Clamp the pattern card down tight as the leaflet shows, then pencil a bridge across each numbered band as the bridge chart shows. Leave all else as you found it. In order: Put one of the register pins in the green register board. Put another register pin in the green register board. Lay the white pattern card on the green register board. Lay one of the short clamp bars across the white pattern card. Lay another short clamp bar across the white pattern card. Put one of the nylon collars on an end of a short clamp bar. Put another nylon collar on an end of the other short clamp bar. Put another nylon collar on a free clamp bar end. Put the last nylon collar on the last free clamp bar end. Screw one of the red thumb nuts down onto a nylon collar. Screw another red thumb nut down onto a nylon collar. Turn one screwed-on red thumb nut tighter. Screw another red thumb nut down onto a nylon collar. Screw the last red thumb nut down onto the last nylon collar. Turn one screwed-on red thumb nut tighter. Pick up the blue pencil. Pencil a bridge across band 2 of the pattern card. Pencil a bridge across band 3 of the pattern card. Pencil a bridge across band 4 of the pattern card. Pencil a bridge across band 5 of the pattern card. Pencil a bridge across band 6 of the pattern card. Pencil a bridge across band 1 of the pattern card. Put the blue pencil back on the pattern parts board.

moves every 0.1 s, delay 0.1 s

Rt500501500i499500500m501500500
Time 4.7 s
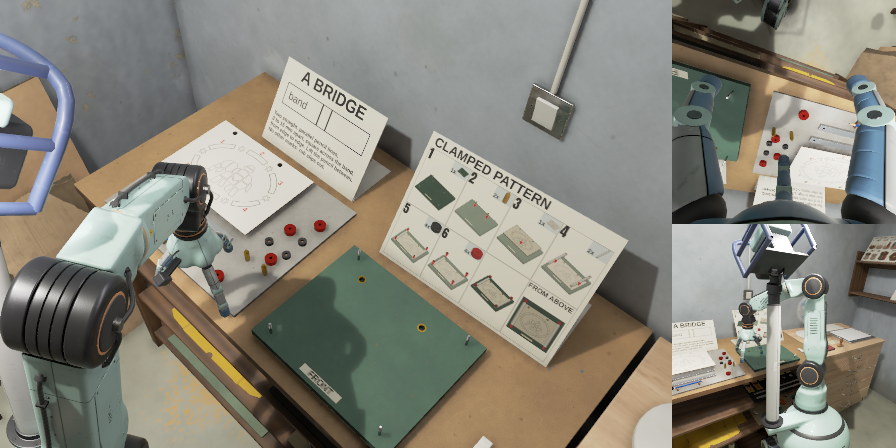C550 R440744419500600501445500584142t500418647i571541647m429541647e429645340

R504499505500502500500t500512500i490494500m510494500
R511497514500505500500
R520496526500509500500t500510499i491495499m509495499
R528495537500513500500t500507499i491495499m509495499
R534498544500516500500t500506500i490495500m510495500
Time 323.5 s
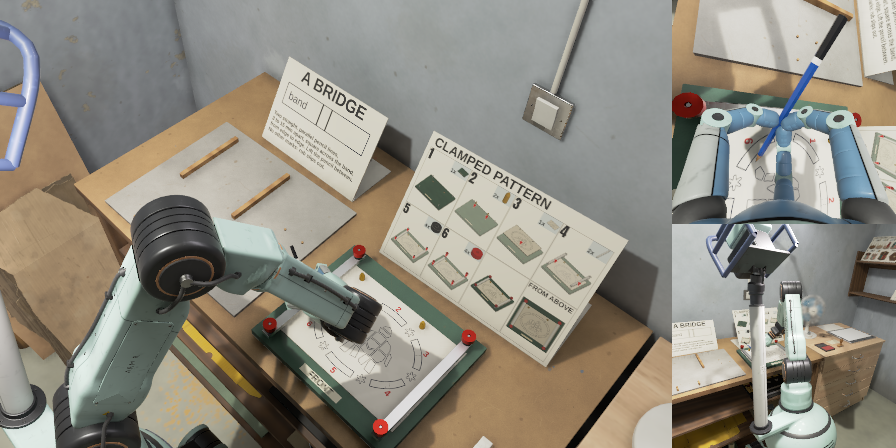C550 R489765427470570565591500542001t500486633i506502631m495503631e453657370

R497509506
hold
R498501501
R491500500
R485500500
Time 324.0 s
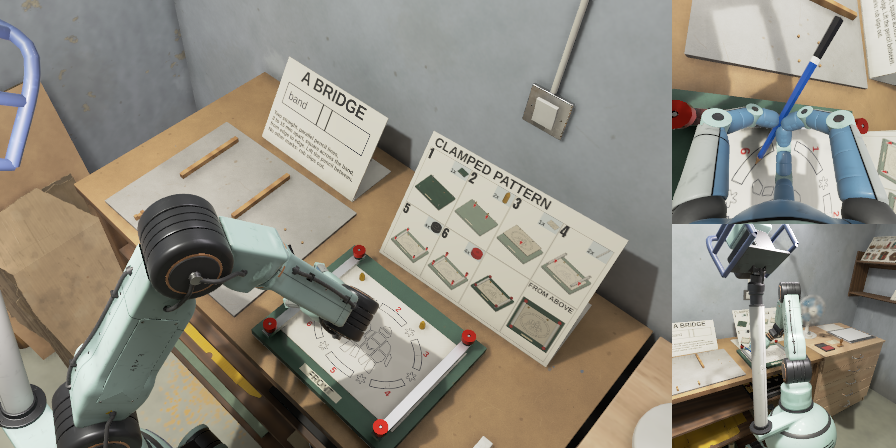C550 R487767429470570565591500542001t500486633i506502631m495503631e453657371

R490497497
R499493496
R502495500
R502499506
R500504508
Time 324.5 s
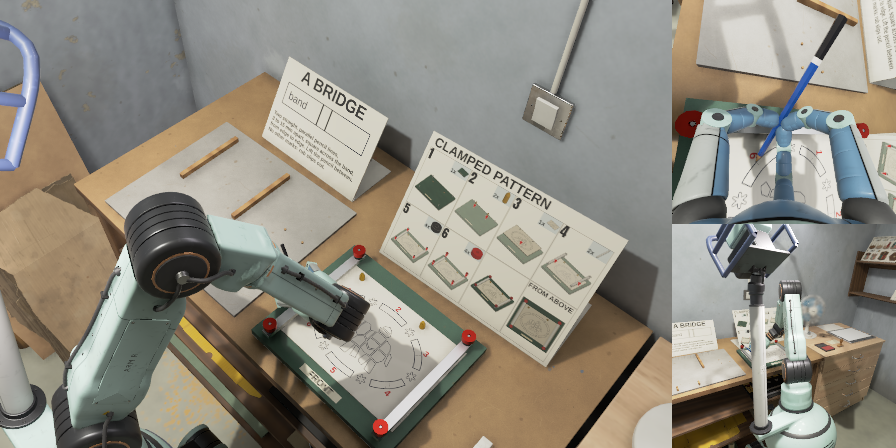C550 R484766428470570565591500542001t500486633i506502631m495503631e450656371

R499507506
R499505503
R500501501
R508500501
R515499500
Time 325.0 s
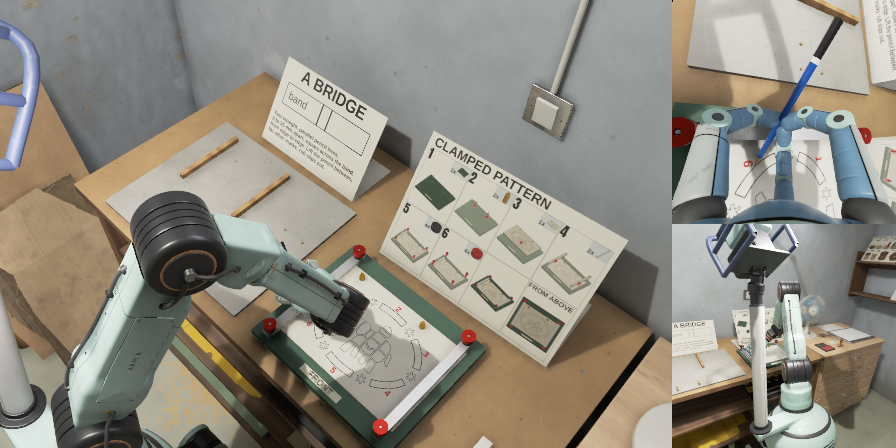C550 R485767431470570565591500542001t500486633i506502631m495503631e452657372

R513497497
R507492494
R503484492499500499500
R500478493497499498500
R489475502494497496500
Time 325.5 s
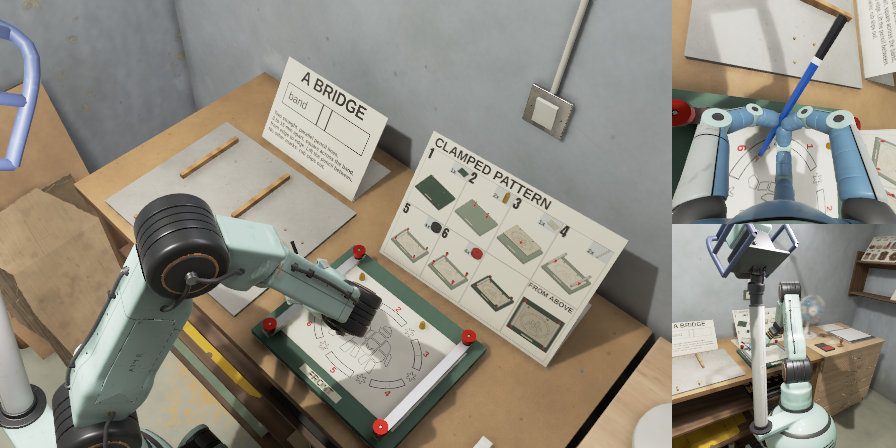C550 R489762428470571564591500542001t500486633i506502631m495503631e450655370

R476475513492495494500
R463482522491495494500
R456492526492496495500
R454497528493496495500
R454498527493496495500
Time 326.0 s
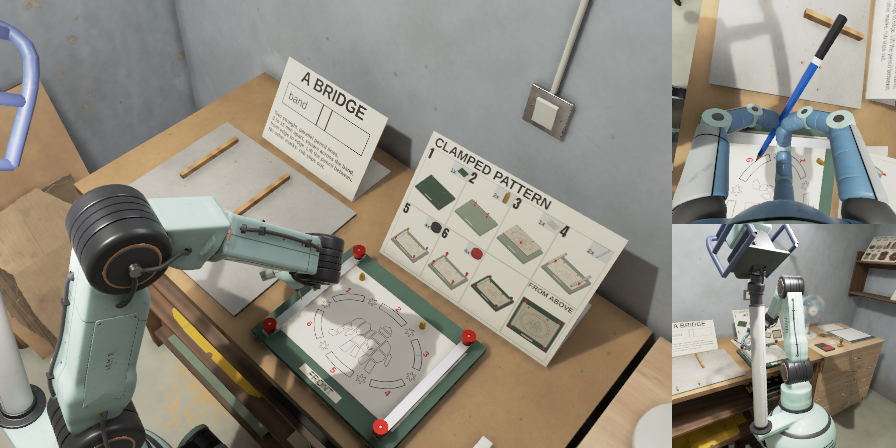C550 R473754437474582551587497549001t500486633i506502631m495503631e432648367

R454498527492496495500
R454499527492496495500
R453500528493496495500
R454501528493496495500
R454502528492496495500
